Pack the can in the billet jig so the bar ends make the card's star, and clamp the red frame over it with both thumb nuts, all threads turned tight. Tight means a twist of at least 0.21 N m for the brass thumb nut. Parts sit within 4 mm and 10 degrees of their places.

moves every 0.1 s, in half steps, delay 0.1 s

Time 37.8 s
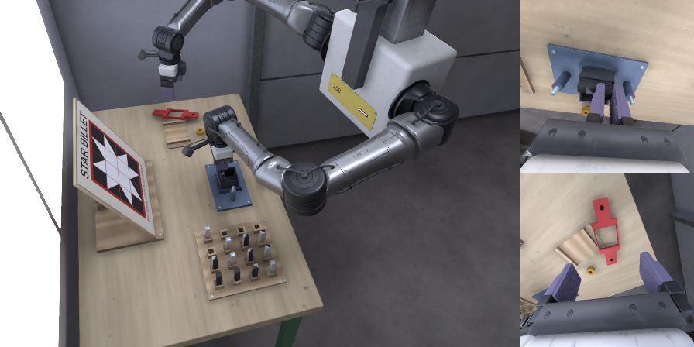C547 R445723548500600500512500599094e491656612 L489736472500600500473500596012e542684409

L498500499500500500511
hold
hold
hold
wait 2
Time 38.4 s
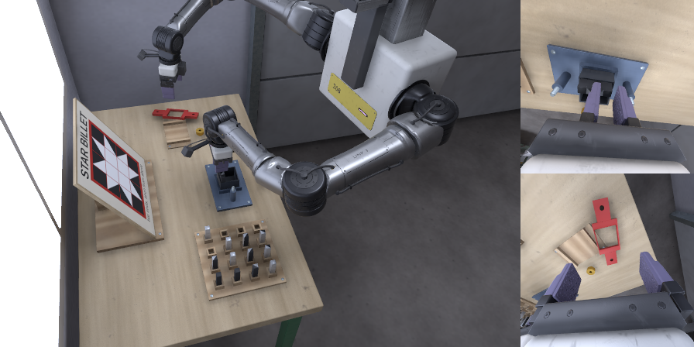C547 R445723548500600500512500599094e491656612 L489736472500600500473500596023e542684409

L500496500
L503480497
L505464486
L517470451
L528484416e542482428
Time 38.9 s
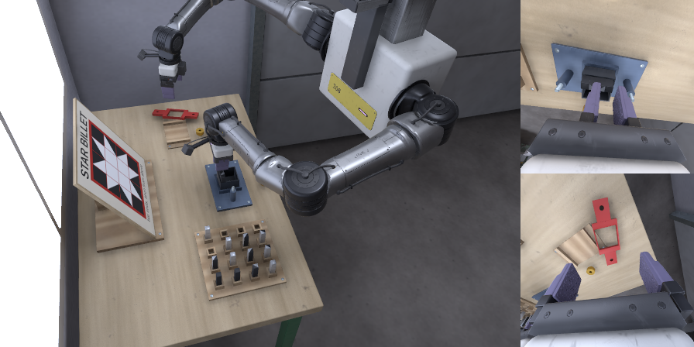C547 R445723548500600500512500599094e491656612 L490731470500600500473500596023e544682405

L539498391
L542500385
L542500385
L539500388
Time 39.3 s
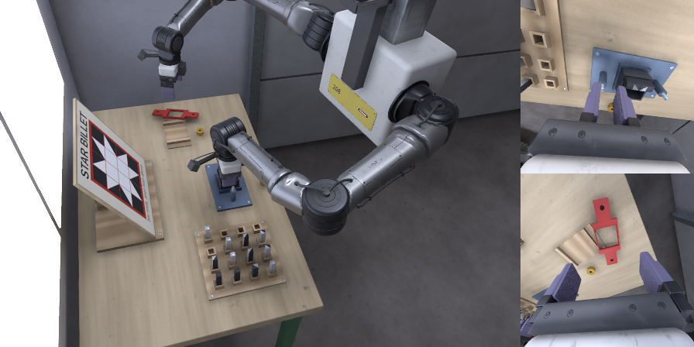C547 R445723548500600500512500599094e491656612 L498731448500600500473500596023e557680387

L539500385
L539500385e578488438
L538504390e578486444
L534508400
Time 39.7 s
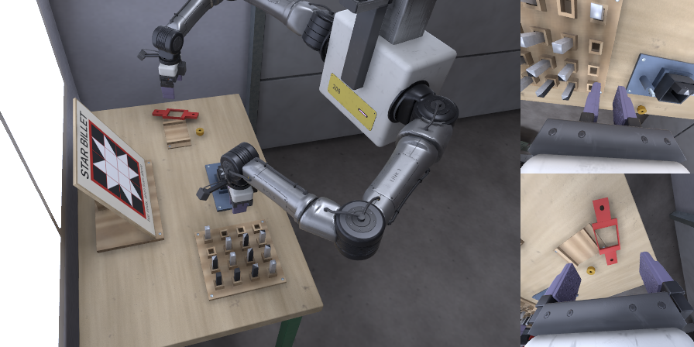C547 R445723548500600500512500599094e491656612 L505730424500600500473500596023e573678374

L525522432
L513530464
L504526490
hold
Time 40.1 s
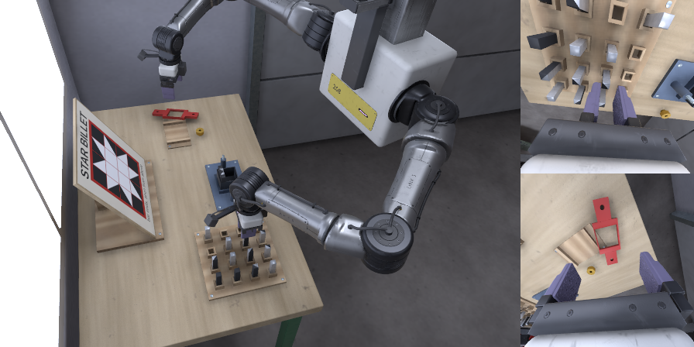C547 R445723548500600500512500599094e491656612 L510734412500600500473500596023e580680370

hold
hold
hold
hold
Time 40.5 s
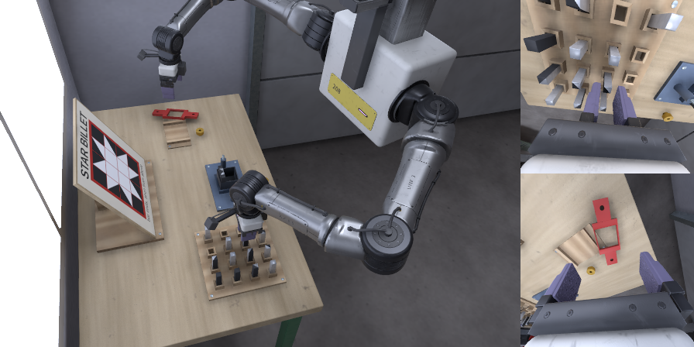C547 R445723548500600500512500599094e491656612 L510736412500600500473500596023e580680371

hold
L500510500
L500520500
L500520500
L500514500500500500486
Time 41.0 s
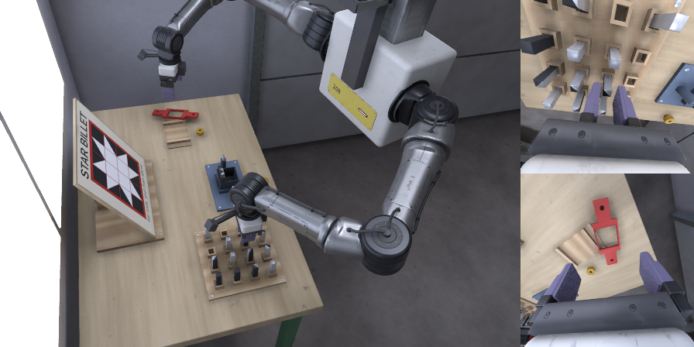C547 R445723548500600500512500599094e491656612 L510739412500600500473500596023e580682371

hold
hold
hold
hold
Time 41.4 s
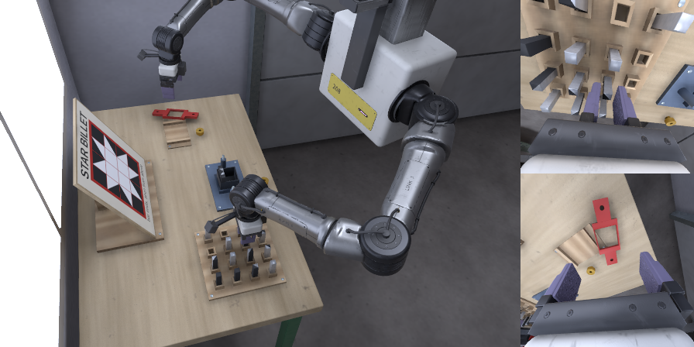C547 R445723548500600500512500599094e491656612 L510739412500600500473500596015e580682371

hold
L500496500
L500478500
L499454502
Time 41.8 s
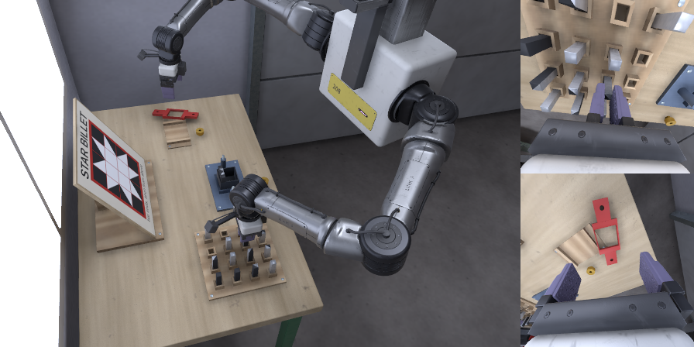C547 R445723548500600500512500599094e491656612 L510738412500600500473500596012e580682371

L495424509
L493406523e482452503
L484420558e463458515
L475448590e438476534
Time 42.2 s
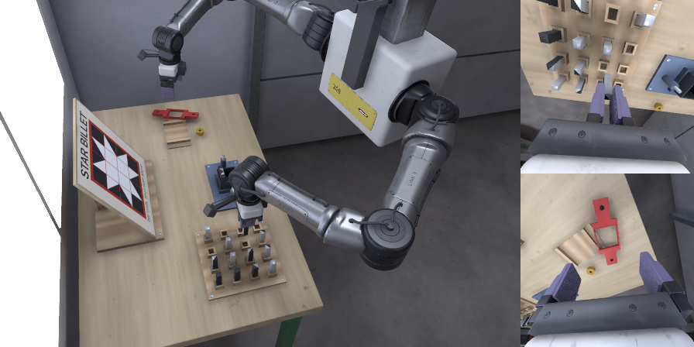C547 R445723548500600500512500599094e491656612 L508722417500600500473500596012e576674372

L468478613e423490549
L465492619
L467498617
L467500617
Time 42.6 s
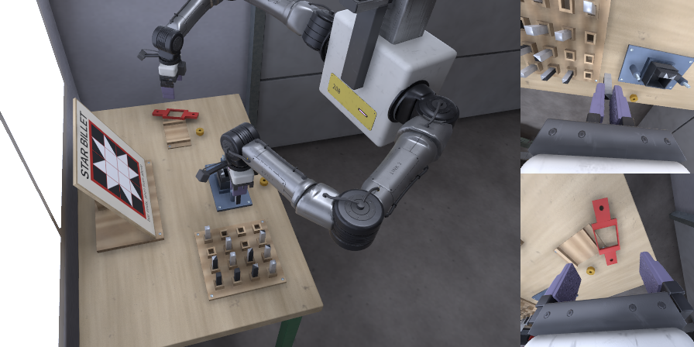C547 R445723548500600500512500599094e491656612 L502719441500600500473500596012e560673383

L468500616
L472502608
L480510578
L487518545
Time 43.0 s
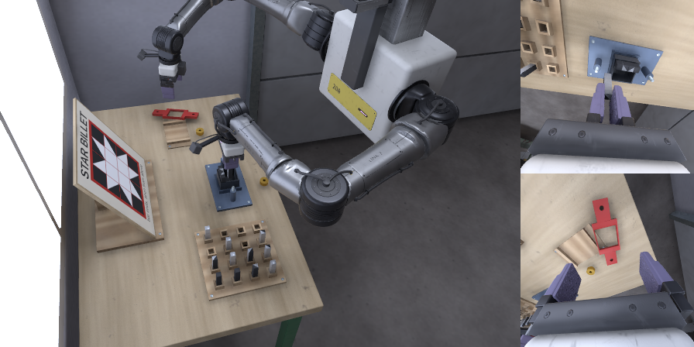C547 R445723548500600500512500599094e491656612 L496719462500600500473500596012e547675398

L494516519
hold
hold
hold
L500512500
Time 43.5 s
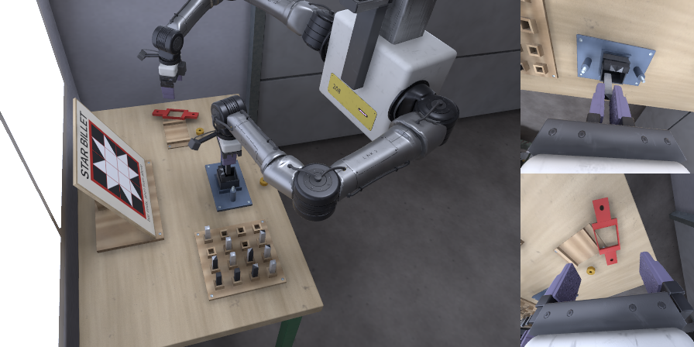C547 R445723548500600500512500599094e491656612 L495721465500600500473500596012e546676400

L500524500
L502538501e500514503
L500544500
L500548500
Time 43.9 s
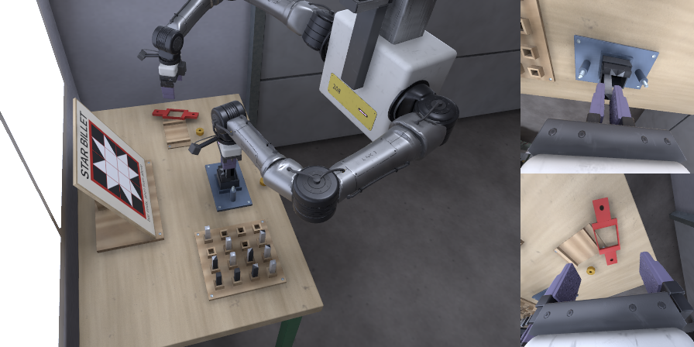C547 R445723548500600500512500599094e491656612 L495728465500600500473500596012e546679400

L500544500
L498534496
L497522492
L497510492
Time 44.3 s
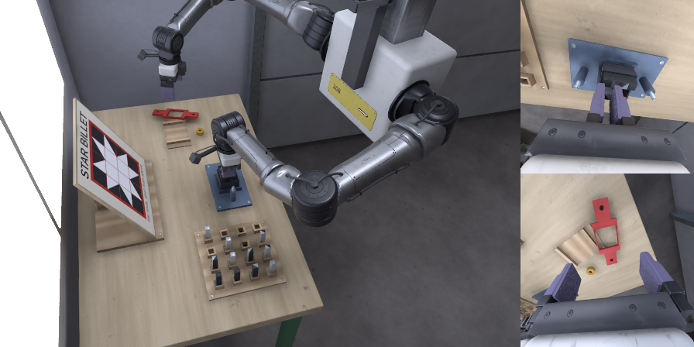C547 R445723548500600500512500599094e491656612 L495735464500600500473500596012e546683401

hold
hold
hold
L500500500497500500511
hold
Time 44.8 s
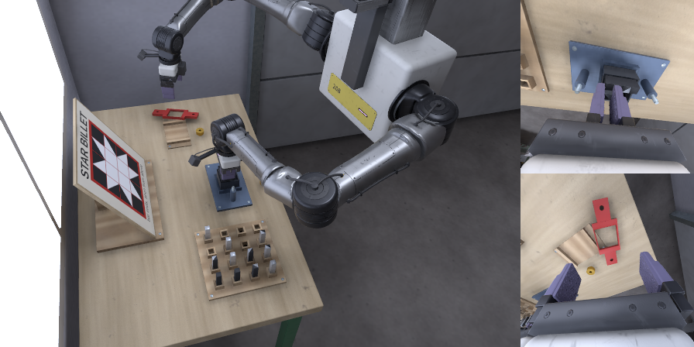C547 R445723548500600500512500599094e491656612 L495736464500600500473500596012e547683401

L500500500500500500500
hold
hold
hold
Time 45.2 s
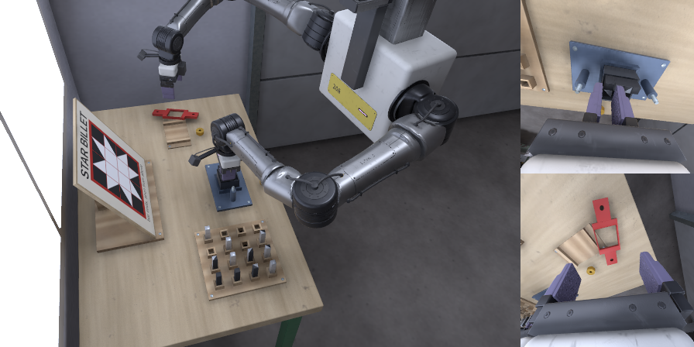C547 R445723548500600500512500599094e491656612 L495736463500600500473500596023e547683401

L498490499
L498472496
L492466472
L484478436
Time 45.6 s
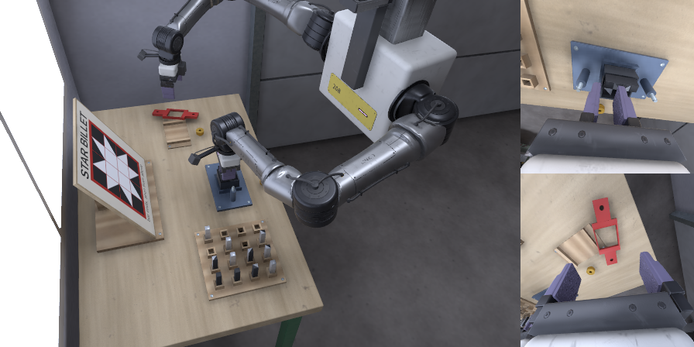C547 R445723548500600500512500599094e491656612 L495733463500600500473500596023e547681399

L476492402
L475496388e534486455
L472498386e534486458
L472500386e532490464
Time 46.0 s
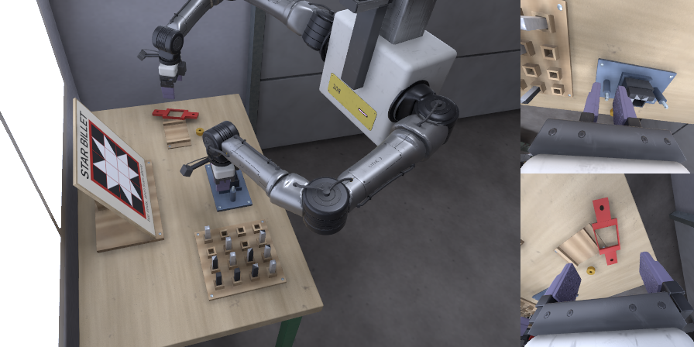C547 R445723548500600500512500599094e491656612 L491731446500600500473500596023e552679393

L474504390e524494473
L475506395
L480514416
L488526453
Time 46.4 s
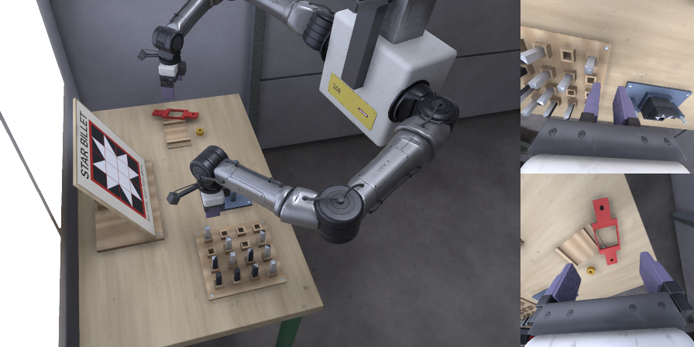C547 R445723548500600500512500599094e491656612 L485731423500600500473500596023e557678387

L495530482
hold
L500504500
hold
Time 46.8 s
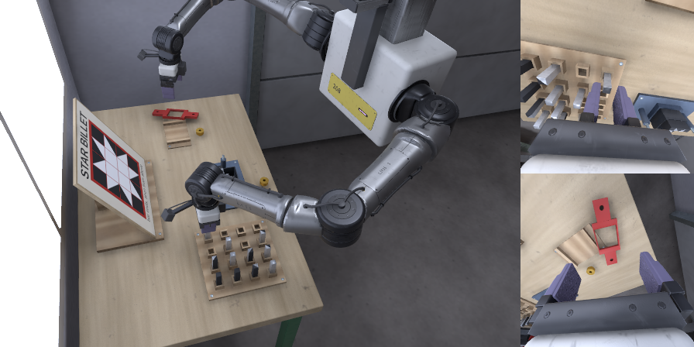C547 R445723548500600500512500599094e491656612 L483736417500600500473500596023e558680386

hold
hold
hold
hold
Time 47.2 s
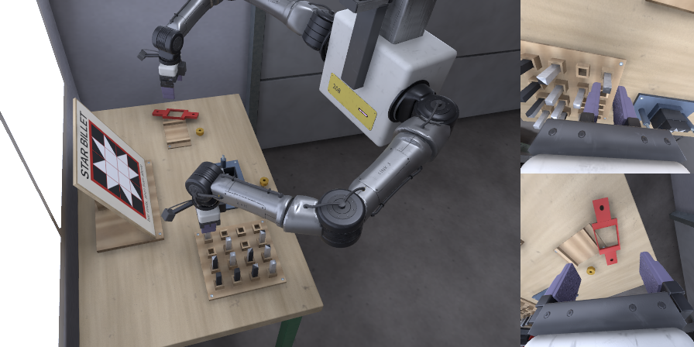C547 R445723548500600500512500599094e491656612 L483736417500600500473500596023e558680386

L500510500
L500518500
L503520500
L500514500
L500508500
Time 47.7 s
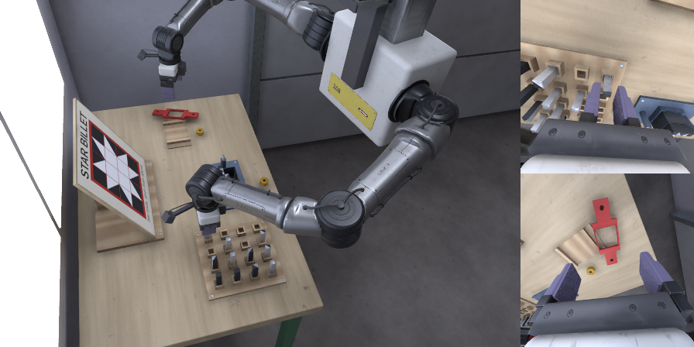C547 R445723548500600500512500599094e491656612 L483738417500600500473500596023e558681386

hold
hold
L500500500500500500486
hold
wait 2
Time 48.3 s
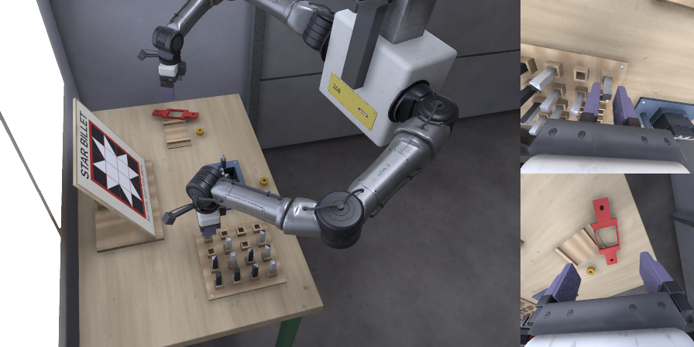C547 R445723548500600500512500599094e491656612 L483739417500600500473500596023e558682387

hold
hold
L500496500
L500480500
